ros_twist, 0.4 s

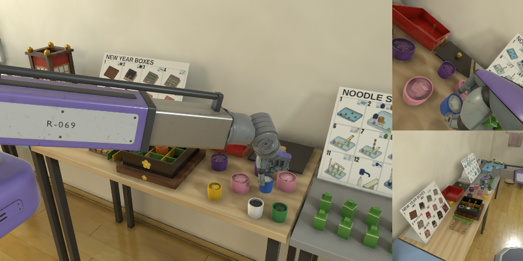R 618 -408 71, -1 0 -100, 99 -13 -1, 19, tips 15 19 122, 15 72 123, 7 34 82, -8 30 74, -17 31 65. Base. Camera -168 -598 619, 79 42 -45, 47 -88 0

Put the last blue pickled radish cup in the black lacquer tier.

twist: {linear: {x: 0.014, y: 0.187, z: 0.098}, angular: {x: 0.00, y: 0.00, z: -0.24}}
gripper: {position: 0.003}
thumb: {thumb_x: 0.000, thumb_y: -0.002, thumb_z: -0.001}
index: {index_x: -0.001, index_y: 0.001, index_z: -0.001}
middle: {middle_x: 0.000, middle_y: -0.002, middle_z: -0.010}
ring: {ring_x: 0.000, ring_y: -0.002, ring_z: -0.011}
little: {little_x: 0.001, little_y: 0.001, little_z: -0.006}
cmd_vel: {linear: {x: 0.000, y: 0.000}, angular: {z: 0.000}}
